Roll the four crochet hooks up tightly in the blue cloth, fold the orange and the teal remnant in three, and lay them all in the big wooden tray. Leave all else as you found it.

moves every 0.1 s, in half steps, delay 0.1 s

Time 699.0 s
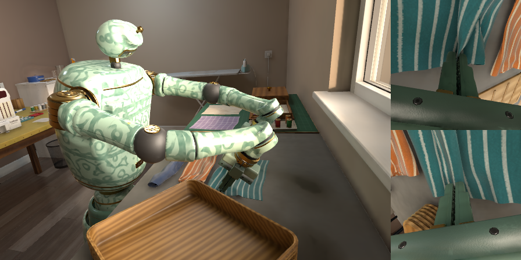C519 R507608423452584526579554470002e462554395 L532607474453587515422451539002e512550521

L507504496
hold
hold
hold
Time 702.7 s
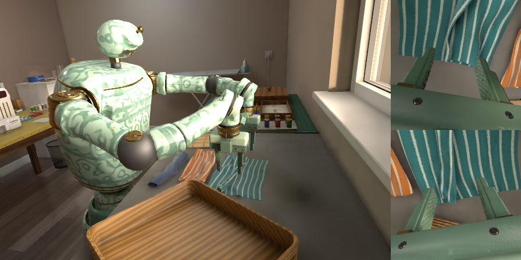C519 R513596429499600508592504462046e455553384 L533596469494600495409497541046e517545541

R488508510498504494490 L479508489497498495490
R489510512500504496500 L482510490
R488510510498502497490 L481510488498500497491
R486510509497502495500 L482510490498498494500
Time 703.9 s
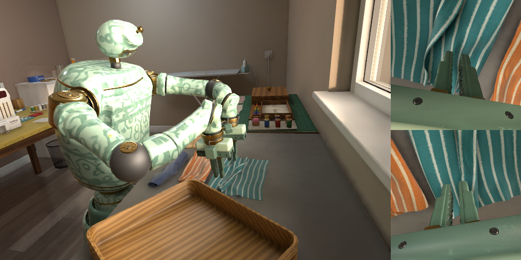C519 R506604435510599502590492457005e451559382 L521604462505599491408508538004e516550540

R492516503500502496500 L490516495498500497500
R495516503 L496516498
R498514501 L498516501
R500512500 L500512500
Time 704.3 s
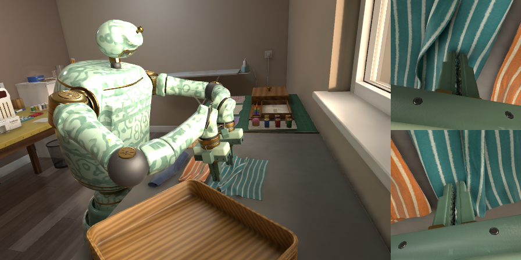C519 R504608436512599502589490456005e449562381 L520608461507599490408510538004e515553539

R498510501 L500508500
R498504501 L498504501
hold
hold
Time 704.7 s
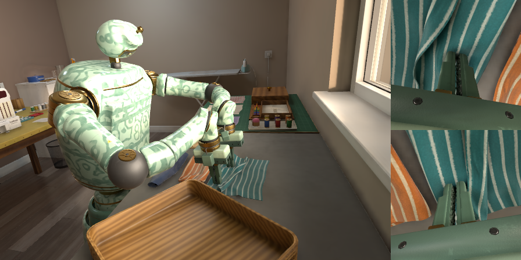C519 R504610435512599502589490456005e449563381 L520610462507599490408510538004e515554539

hold
R500500500 L500500500
R500504500 L500504500
R498506501 L499506498
R498504501498500501497
hold
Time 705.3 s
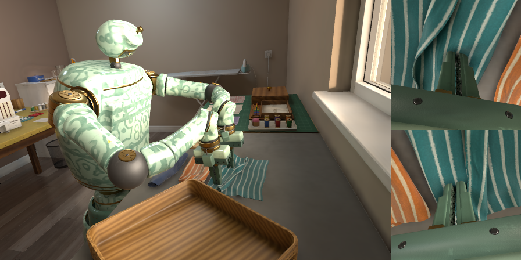C519 R504610436512599502589490456005e449563381 L520610461507599490408510538004e515554539

R500500500500500500507
R502500499500500500510 L500502500500500500506
R503502498 L502502499
R505502497500500500507 L506500498500500500507
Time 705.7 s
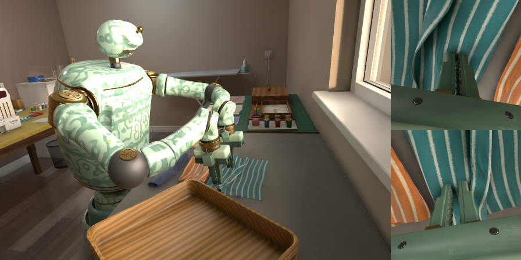C519 R505610436512599501589490456010e449563382 L520610461507599490408510538009e515554539

R507500496501500502500 L506500498
R507500496501500502506 L506500498499500503507
R507502496502500503500 L508500497500500504500
R507500496502500503507 L507502496502500503506
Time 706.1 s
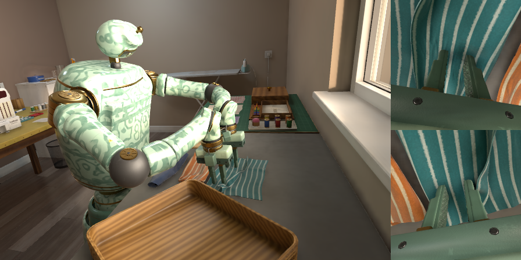C519 R506610435511599502589491456023e450563382 L521610461506599490408509538023e515554539

R507500496 L507500496501500502500
R507500496501500502506 L506500498501500502505
R507500496 L506500498
R507500496501500502507 L505500497501500502506
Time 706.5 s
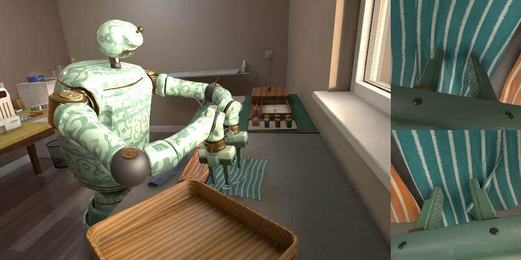C519 R507610434508600503589494456036e450563383 L522610460503600491408506538034e515554537

R506500498501500502500 L505500497
R506500498501500502506 L506500498499500503506
R507500496 L508500497
R507500496500500500507 L506502498500500500506
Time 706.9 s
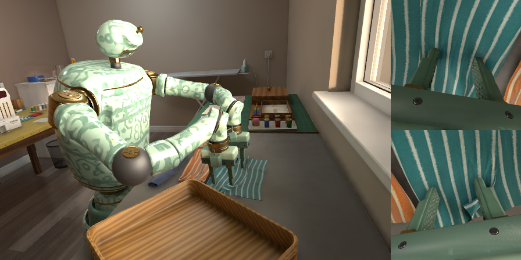C519 R509610433507600504589496456050e451562383 L524610460502600492408505538046e515554536

R505500497 L506500498
R505502497500500500506 L506500498500500500506
R508502497 L507502496
R507500496500500500506 L505502497500500500506
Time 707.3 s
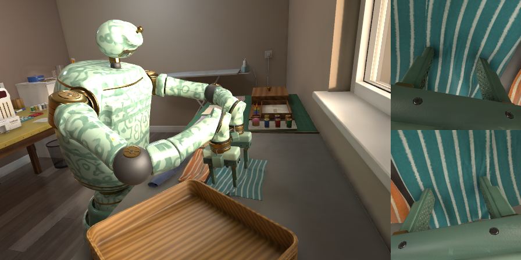C519 R510610433506600504590496456063e451562384 L525610459501600492408504538058e514554535

R507500496 L505500497
R507502496500500500507 L505500497500500500506
R508500497 L508500497
R506500498500500500506 L508502497500500500506
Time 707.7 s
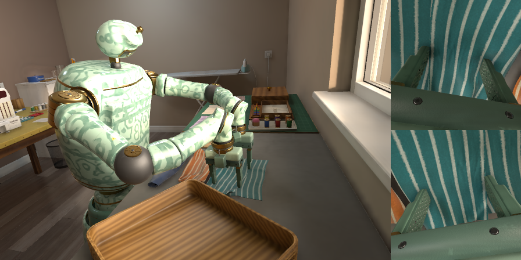C519 R512610432505600505590497456076e452562384 L526610459500600492408503538070e514554534

R508500497 L506500498
R505500497 L503500498500500500500
hold
hold
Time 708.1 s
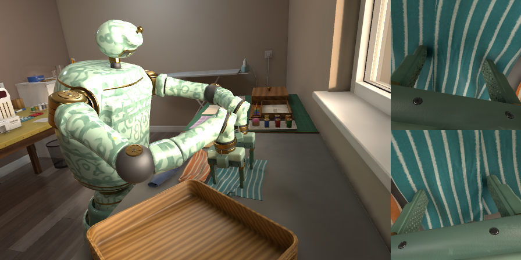C519 R513610431505600505590498456082e453562385 L528610458500600492408503538076e514554533

L500500500
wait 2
R500502500501500502500 L500502500
R500504500503500505500 L500504500501500502500
R500502500504500507500
R500500500504500507500 L500504500501500502500
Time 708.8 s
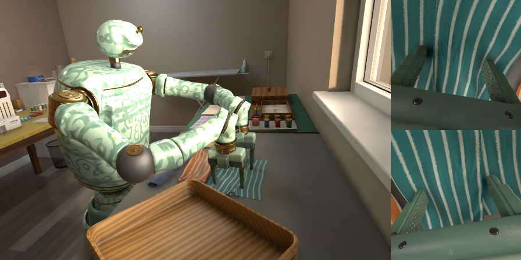C519 R513610431503600506589500455082e453562385 L528610458499600493408502538076e514554533

R502500499503500505492 L500502500501500502500
R503502498 L500502500501500502500
R506502498500500500493
R508502497500500500494
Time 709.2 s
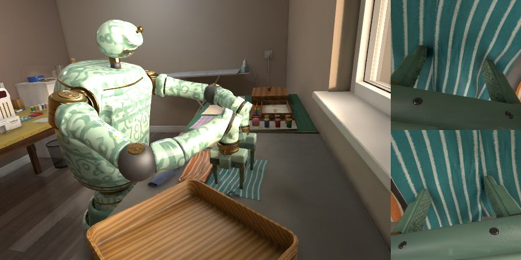C519 R514610431500600508589504456074e454562386 L528610458497600494408500538076e514554532

R505502497
hold
hold
R500504500499500498500 L500502500
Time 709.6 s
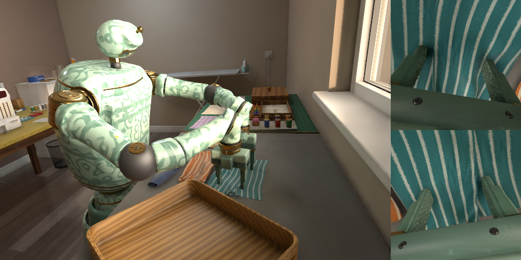C519 R515610430500600508590504456068e454561386 L528610458497600494408500538076e514554532

R500504500498500497500
R498504501498502497500
hold
hold
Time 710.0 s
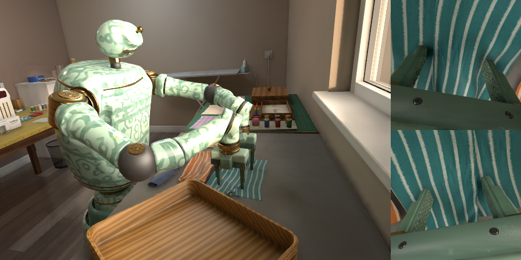C519 R515610430502600507589501455068e454562386 L528610458497600494408500538076e514554532

hold
hold
R498502501500500500503 L500502500500500500504
hold
R498502501500500500505 L498502501500500500505
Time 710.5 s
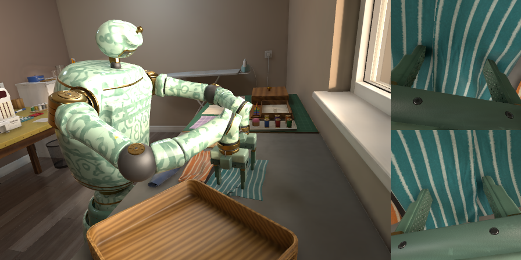C519 R515610430502600506589501455071e454562386 L528610458497600494408500538080e514554532

L496502500
R497502502500500500503 L496502500500500500504
L497502502
R497502502500500500504 L497502502500500500504
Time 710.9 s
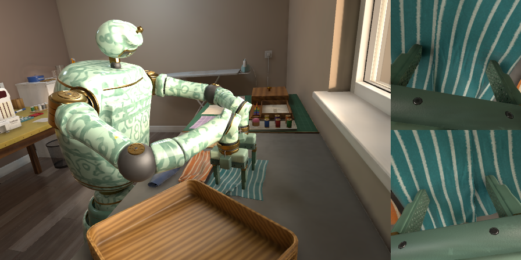C519 R514610431502600506589501455078e454562386 L527610458497600494408500538089e514554532

hold
R497502502500500500503 L497504502500500500504
L497502502
R497502502500500500504 L497502502500500500505
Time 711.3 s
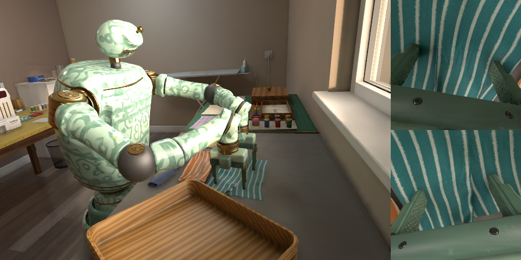C519 R514610431502600506589501455085e454562386 L527610458497600494408500538097e514554532

L496504500
R497502502502500499503 L496502500500500500504
L495502503
R496502500500500500504 L497502502500500500504
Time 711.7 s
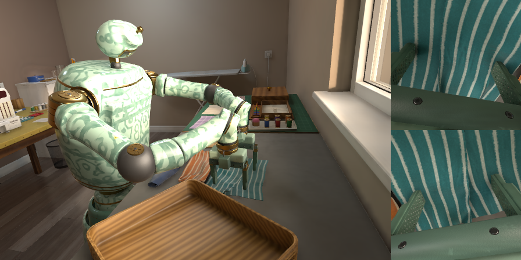C519 R514610431503600507589501455092e453562386 L527610458497600494408500538106e514554533

L497504502
hold
R498502501 L497502502
hold
hold
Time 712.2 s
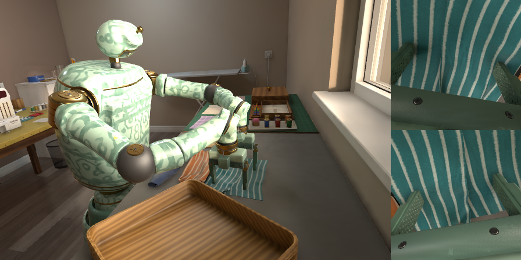C519 R514610431503600507589501455096e453562385 L526610459497600494408500538109e514554533

hold
R498498501 L498498501
R498494501 L498494501498500501497
R498490501500498500500 L498490501
R498488501500498500493 L498490501501500502490
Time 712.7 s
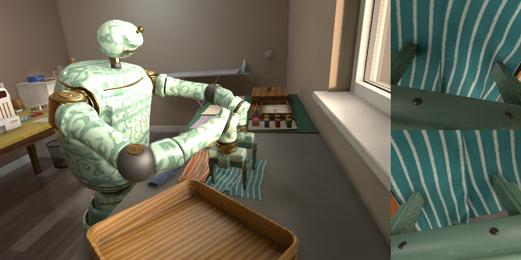C519 R513610431502600507589501455096e453562385 L526610459497600493408500538106e514554534

R499492506502496499500 L498492504
R502496511502494499494 L496496505500498500489
R503498517502494499500 L497498507500496500500
R503498519502494499495 L498498508500496500493
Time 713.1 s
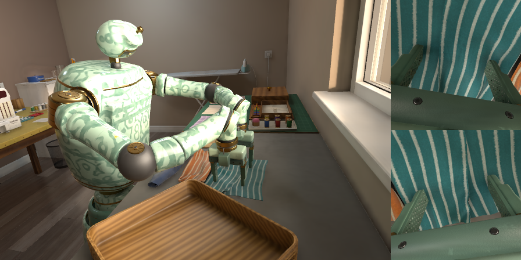C519 R514608433503600507591501458083e454561386 L526608460496600494407499537085e514553534

R502500518502494499500 L498498508
R502502515500494500500 L498500508500498500500
R502504511 L499504506
R502506506 L498508504
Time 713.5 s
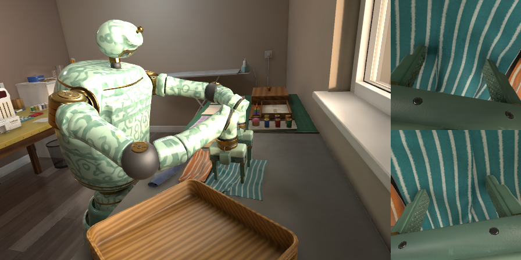C519 R514609436502600508593501462078e455561388 L525609461496600494406499535078e515553536

R499508503 L499508503
R499506503 L499506503
hold
R498500501
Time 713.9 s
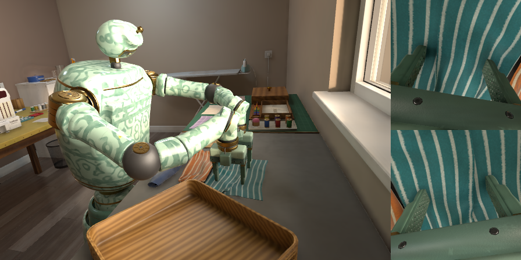C519 R515610437502600508593501462078e456562389 L525610462496600494406499535078e515554536

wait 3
L498500501
L497502499
R498502501 L499504498500500500497
L498506501500500500509
L498504501
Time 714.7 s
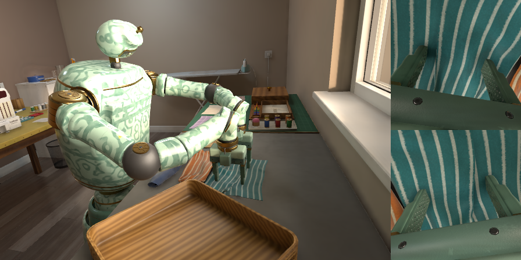C519 R515610437503600508593501462078e456562389 L525610462497600494406499535076e515554536

hold
R500502500
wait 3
R498502501501500502500 L498502501
R500502500501500502504 L498502501501500502505
L500502500
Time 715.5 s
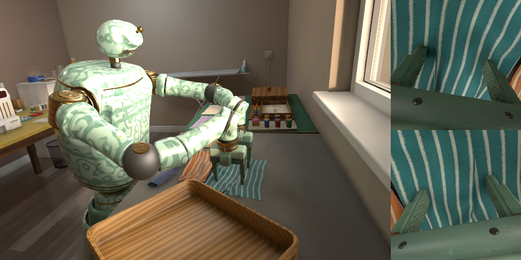C519 R515610437502600508593501462078e456562389 L525610462497600494406499535077e515554536

R502502499500500500504 L500502500500500500505
L502502499
R502502499501500502503 L502502499500500500505
R503502498
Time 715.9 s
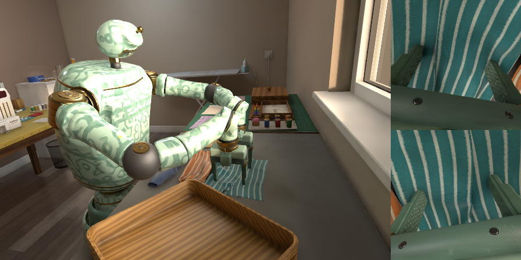C519 R515610437502600508593501462085e456562389 L525610462497600494406499535087e515554536

R503504498500500500503 L500504500500500500505
R503502498 L503502501
R502502499501500502504 L503502501501500502505
R502502499
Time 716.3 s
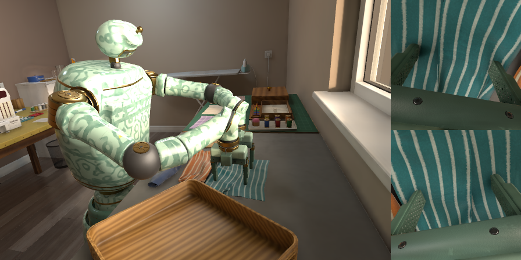C519 R515610437502600508593501462091e456562389 L526610461497600494406500535097e515554536

R502502499 L502504499
hold
L500502500
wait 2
R502492499500502500500 L500490500498500501500
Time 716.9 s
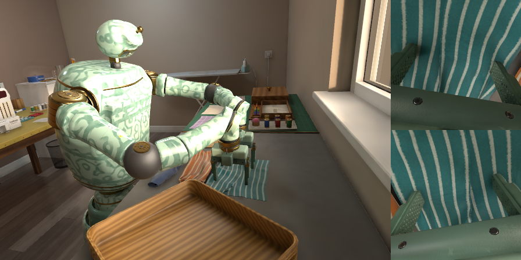C519 R516610436502600509593502462095e456562389 L526610461497600494406499535102e515554536

R501480497500502500494 L503478501498500501492
R503468493499500498500 L507468500
R505466490499496498489 L512466500500502500488
R515468479497494499500 L523470502
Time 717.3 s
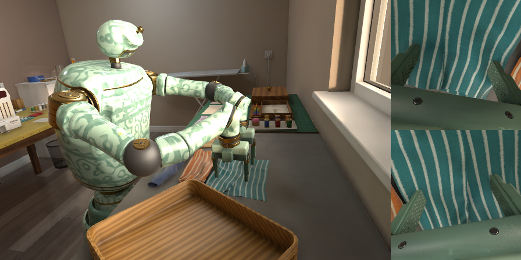C519 R516606435503600508593501462078e456560388 L527606461497600493406499535082e515552536

R522474467498494501489 L535476506502502499486
R528480459498494501500 L545480512502502499500
R529486453496492500488 L548484512502504499487
R529490453496492500500 L548490512
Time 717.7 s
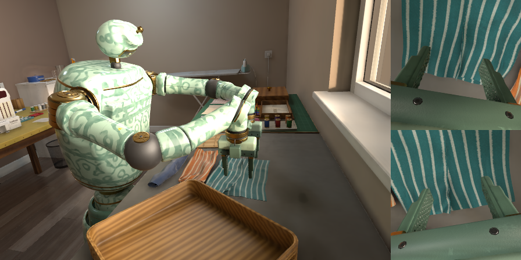C519 R521601428501600507594501467055e458556388 L535601463497600494407499537055e516548535

R527496457497494499489 L545496512502502499489
R525502458497492499500 L542502511502504499500
R525508461498492501492 L541508512503504501492
R521510466498494501500 L538512511503504501500
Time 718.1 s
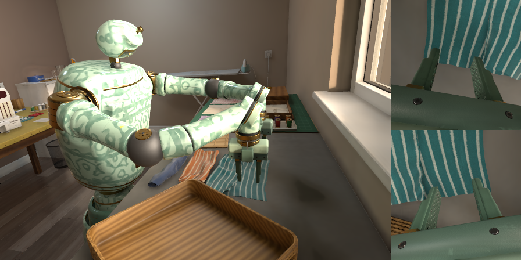C519 R528600418501600505596501473036e459554390 L545600465497600496408499540036e515548533

R517512470498496501496 L531512509502502499496
R512512478498496501500 L521510508502502499500
R509508485 L515508505
R505504492 L507506503
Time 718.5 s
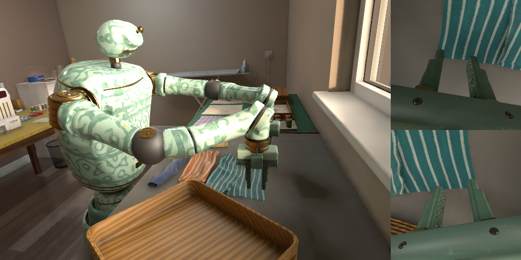C519 R531603412499600504597502476032e461555393 L552603467496600497409497542032e514549530

L501502502
hold
hold
R502504499500498500500 L502502499
R505508497 L503506501500498500500
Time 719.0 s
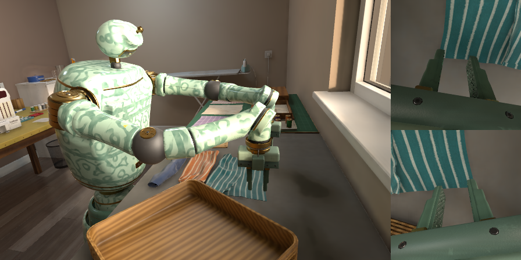C519 R532604412499600504597502476032e461555393 L552604467496600497409498542032e514549529

R508514497498496501500 L503512501499496498500
R506518498 L504518500501494497500
R504518500499498498500 L502518499
R502514499 L499516498500498500500
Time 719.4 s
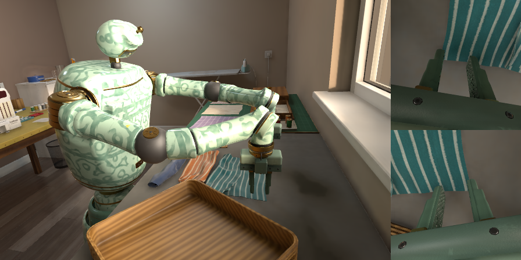C519 R533607411498600504597502478032e463556396 L553607467497600497408499539032e514550528

R500510500500498500500 L499512498
R498508501 L500508500
R498504501500500500500
hold
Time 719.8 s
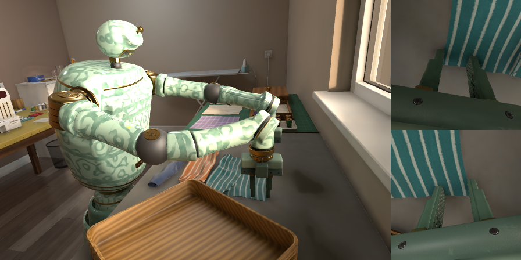C519 R534609411499600504598502479032e463557397 L554610467497600497408498538032e513552527

hold
hold
R500502500 L498502501
R500508500 L498508501
R498510501 L498510501
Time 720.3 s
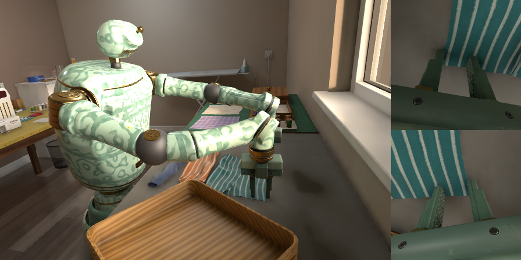C519 R534610411499600504598502479032e463557397 L554610467497600497408499538032e513552528

R498508501 L498508501
hold
R498506501
R498506501500500500496 L500506500501500502496
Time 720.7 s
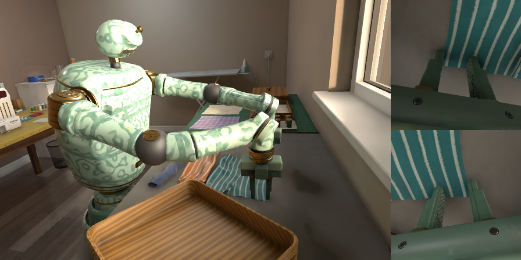C519 R534611411499600503598501479032e463558397 L553610467498600497408499538032e513553528

hold
R500504500501500502500
L498504501
R498504501501500502495 L498504501500500500495
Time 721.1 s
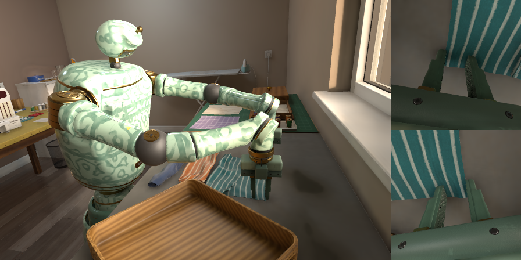C519 R534611411499600503598501479028e463558397 L554610467498600497408499538028e513552527

hold
hold
hold
R498504501500500500496 L498504501501500502496
hold
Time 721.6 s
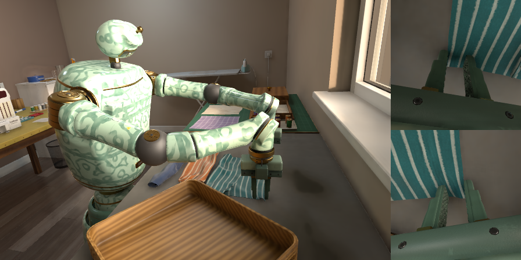C519 R534611411499600504598502479023e463558397 L554610467498600497408499538023e513553528

hold
hold
R499504498500500500496 L497506499498500501496
hold
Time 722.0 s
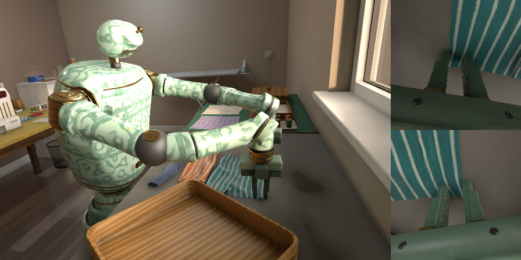C519 R534611411500600504598501479016e462558397 L554610467498600497408499538015e513552527

hold
L498504501501500502500
R500504500499500503495 L498504501501500502496
hold
